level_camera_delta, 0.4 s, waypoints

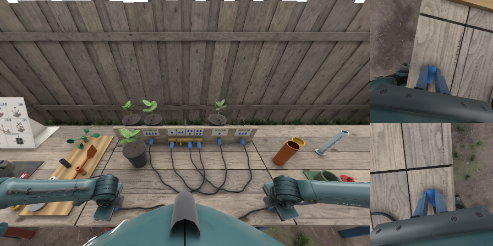R 364 594 153, 28 96 3, 14 -1 -99, 18. L -296 594 149, -28 96 0, 2 1 100, 18. Base. Head 0 41. Camera 608, 0 66 75, 100 0 0

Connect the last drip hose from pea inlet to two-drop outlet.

R490461506500491500482 L499471503502507498482 B500500500
